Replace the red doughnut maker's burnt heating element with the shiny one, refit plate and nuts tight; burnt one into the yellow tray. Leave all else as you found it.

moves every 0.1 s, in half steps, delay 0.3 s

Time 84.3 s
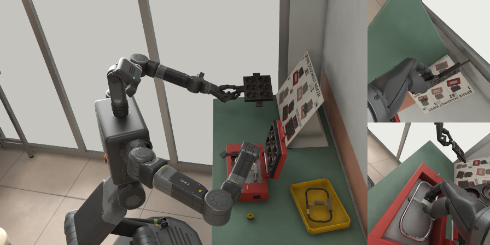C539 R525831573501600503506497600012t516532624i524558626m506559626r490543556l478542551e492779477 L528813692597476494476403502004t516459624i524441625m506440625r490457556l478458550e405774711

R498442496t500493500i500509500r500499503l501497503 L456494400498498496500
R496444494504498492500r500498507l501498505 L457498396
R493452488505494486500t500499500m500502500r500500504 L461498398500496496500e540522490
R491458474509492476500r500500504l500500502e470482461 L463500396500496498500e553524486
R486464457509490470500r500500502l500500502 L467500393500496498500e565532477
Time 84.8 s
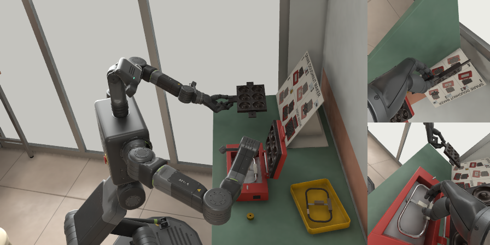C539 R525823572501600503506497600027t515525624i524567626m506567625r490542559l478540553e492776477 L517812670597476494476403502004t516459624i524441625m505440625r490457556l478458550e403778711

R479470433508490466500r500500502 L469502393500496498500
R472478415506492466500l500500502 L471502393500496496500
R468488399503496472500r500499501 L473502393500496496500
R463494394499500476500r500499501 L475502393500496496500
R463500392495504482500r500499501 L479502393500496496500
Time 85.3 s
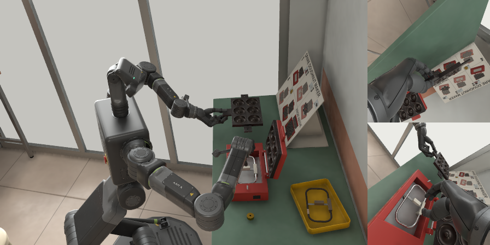C539 R523813563524597510498490599030t515524624i524569626m506569625r490541564l479539558e479772462 L508813643597476498476403501004t516459624i524441625m505440625r490457556l478458550e419787705

R461502392493506484500 L481502393
R461502394491508488500 L483502395e584550404
R461504396492508490500 L483502395e578544400
R462504400492510492500 L487502394
R464504405492510494500e389478487 L489500394
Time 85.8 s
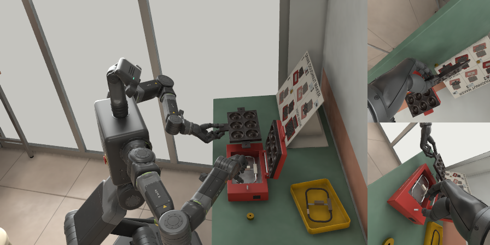C539 R515812537541591508498493600030t515524624i524569626m506569625r490540566l478539559e450765446 L503815617597475501475403501004t516459624i524441625m505440625r490457556l478458550e440801686

R471502427492508494500 L493500394
R482500451494506496500 L495500396500504498500
R491500474 L498502404t509452463i495528485
L500500420500504498500
L501504440500504496500
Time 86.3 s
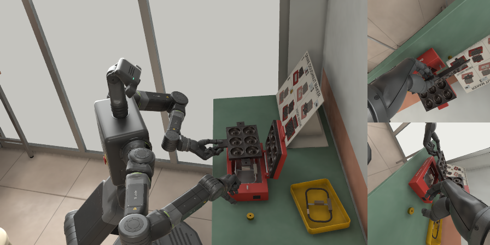C539 R508813516547589499504498600030t515524624i524569626m506569625r490540566l478539559e429760443 L500815594597475501475403501004t516459624i524441625m505440625r490457556l478458550e452808666

L500508460
L499514478
L500516492
L500512500
hold
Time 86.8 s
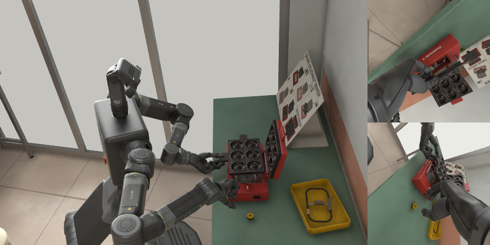C539 R507813512547588498506500600030t515524624i524569626m506569625r490540566l478539559e425759443 L500817575597475498475403501004t515459624i523441625m505440624r490457556l478458550e457812648

hold
L500498502
R498498502
hold
hold
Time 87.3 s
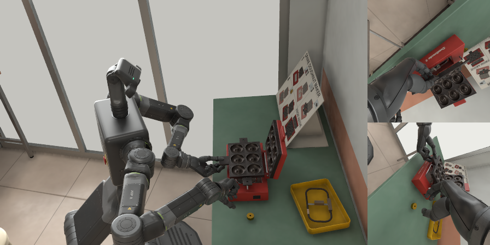C539 R507813512547588497506500600030t515524624i524569626m506569625r490540566l478539559e425759443 L500820574597475498475403501004t515459624i523441625m505440625r490457556l478458550e456813647

Lt508452464
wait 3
R502498504 L500498504
R502498506 L500500506
hold
L500498502
hold
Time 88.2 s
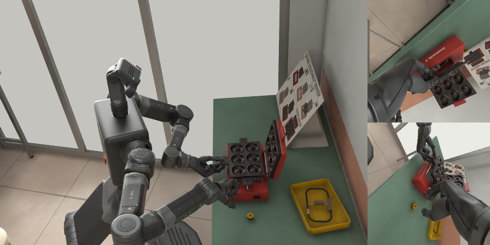C539 R507813512547588497506500600030t515524624i524569626m506569625r490540566l478539559e425759443 L500820574597475498475403501004t515459624i523441625m505440625r490457556l478458550e456813647

hold
L500500502500502498500
L500502500500504498500
hold
L500498502500502498500
hold
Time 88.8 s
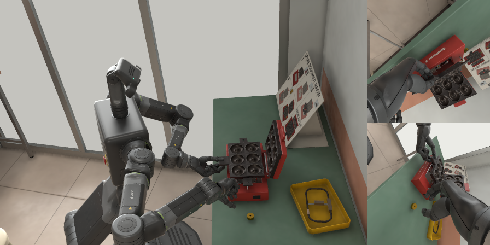C539 R507813513547588497506500600030t515524624i524569626m506569625r490540566l478539559e426759443 L500821574597475496475403501004t515459624i523441625m505440625r490457556l478458550e456813648

hold
hold
L502502502
L502506502500502496500
L500510502
L498510502
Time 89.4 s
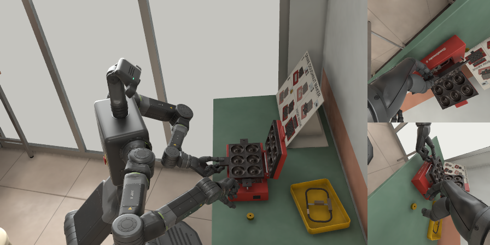C539 R507813513547588498506500600030t515524624i524569626m506569625r490540566l478539559e426759443 L500821574597475495475403502004t515459624i523441625m505440625r490457556l478458550e456813648

L498512500
L500514500
L500514502
L500514502
L500512502
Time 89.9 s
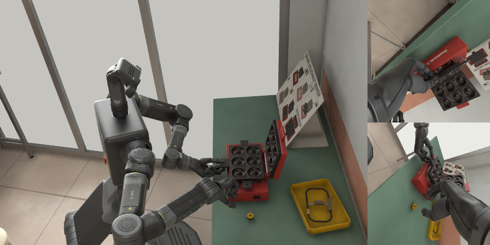C539 R507813513547588497506500600030t515524624i524569626m506569625r490540566l478539559e426759443 L500824574597475495475403502004t515459624i523441625m505440625r490457556l478458550e455814649

L500512502
hold
hold
hold
R512504503500502506500t500498500i500502500m500502500 L498498500500500500500t505461476i497522490m500518491
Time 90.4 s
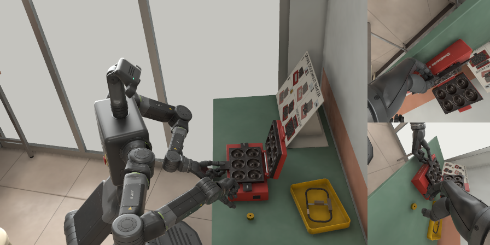C539 R507813513547588497506500600030t515524624i524569626m506569625r490540566l478539559e426759443 L500828574597475495475403502004t515459624i523441625m505440625r490457556l478458550e454815649

R526512505501502514500t500494500i500506500m500506500 Lt501485494i499508497m500506497
R544524508501504524500 Lt500501500i501500500m499500500
R556532508501504532500 L498500502t500501500i501499500m499499500
R558540509502506538500 Lt500501500i500498500m500498500
R554546510502508542500 L496500502500500500500t500501500i499498500m500498500
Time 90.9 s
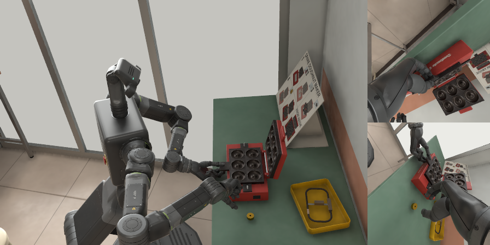C539 R511816513539592497507500600040t515520624i524574626m506574626r490540566l478539559e433760443 L500828574597475495475403501006t515461624i523440625m505440624r490457556l478458550e454815649

R540546508504508540500 L482496503500500506500t500506500i499495500m500494500r500501501l500501501
R528540507503506534500 L466494503501500514500t500512500i500492500m500492500r500501502l501503503
R516528503503504524500 L458490506501498520500t500510500i501494500m501495500r500500505l500501504
R508518502503504518500 L458486510499494526500i501498500m501499500r500501504l500501503
R502508500 L467480515497486532500i501502500m501502500r500501507l501500505
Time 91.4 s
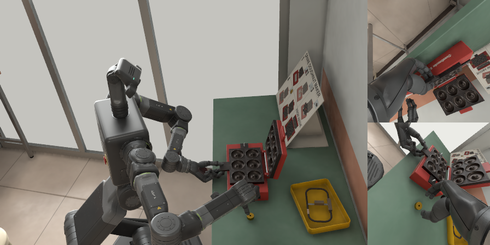C539 R522827515508600499512500599042t515519624i524575626m506575626r490540566l478539559e455767448 L497828574598479494479402501020t515468624i522433625m505433625r490458557l478460552e454816649

R500502502 L475478521496482538500
L485478523496480534500l501500504e505502476
L491480518495484528500r500500502l500500502e546444488
L495482518495484524500e568404499
L497482520495482524500e558406503
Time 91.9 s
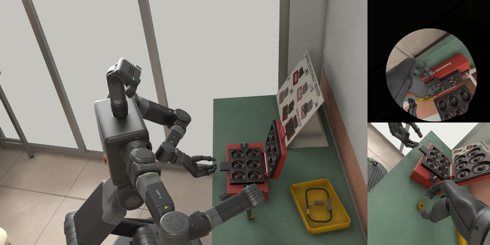C539 R523830515500600500514500599042t515519624i524575626m506575626r490540566l478539559e459768449 L490825578600503503503400502026t515474624i524433625m506432625r490459565l479461558e453818646

L495482522493480526500e538428502
L495476530490472536500e528432509
L496468540484462549500e525432519
L504462548476454553500e517434533
L508464548472452549500e510438544
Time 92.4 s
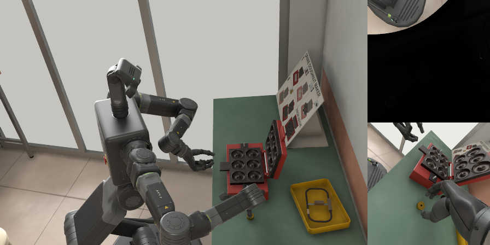C539 R523830515500600500514500599042t515519624i524575626m506575626r490540566l478539559e459768449 L488822582595525517524403508026t515474624i524433625m506433625r490459566l479461559e463802646

L514468545474452539500e504438548
L516472539475456533500e498442548
R498498500 L518480535477460525500e494446546
L519482533477462521500e490446548
L526482537475458519500e486442553
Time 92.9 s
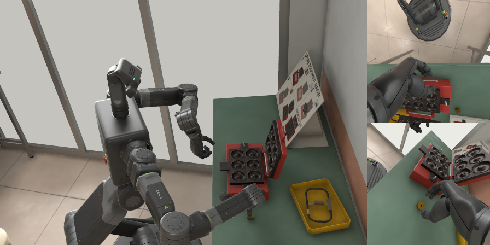C539 R523830515500600500514500599042t515519624i524575626m506575626r490540566l478539559e459768449 L489816595564565540550425543026t515474624i524433625m506433625r490459566l479461559e467784657

L532480541471450519500e480444557
L542482546469442517500e476470553
L548484548467438515500e474498547
L554488548466434511500
L558492545466432507500e475530533
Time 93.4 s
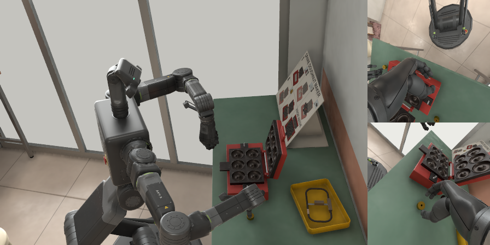C539 R523830515500600500514500599042t515519624i524575626m506575626r490540566l478539559e459768449 L495812604535583543538446575026t515474624i524433625m506433625r490459566l479461559e463772670

L562496541470430503500e477532525
L564500539472430501500
L568506535476428497500
L574510533478428495500
L577514529480426495500
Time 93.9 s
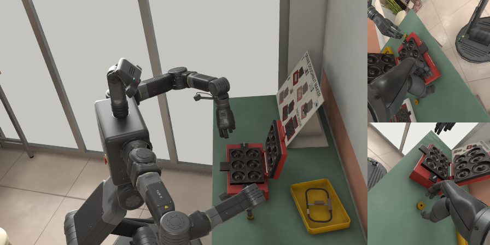C539 R523830515500600500514500599042t515519624i524575626m506575626r490540566l478539559e459768449 L508811613509594532495469595026t515474624i524433625m506433625r490459566l479461559e458777677

L579518527482426493500
L581522520484426493500
L581526516488426491500t500503500i500496500m500496500
L585530512490426490500t500508500i500492500m500492500
L586536508490426490500e524510463
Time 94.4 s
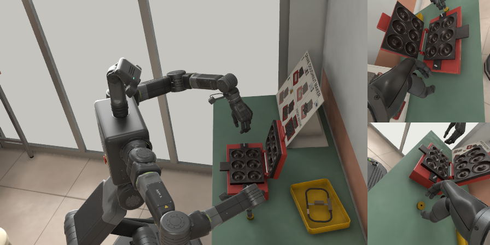C539 R523830515500600500514500599042t515519624i524575626m506575626r490540566l478539559e459768449 L526815619497599516439486578026t515474624i524433625m506433625r490459566l479461559e455782679

L586538502490428490500
L580538500492432490500
L568534497496444492500
L556530498498454494500
L540520494498466494500
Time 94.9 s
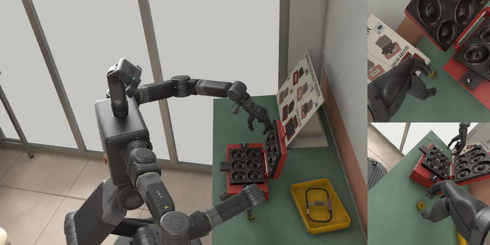C539 R523830515500600500514500599042t515519624i524575626m506575626r490540566l478539559e459768449 L547824621496600503404496529041t514481624i524425625m506425625r490459566l479461559e460785671

L526512497498478496500
L512504497500488498500
L504500500
hold
hold
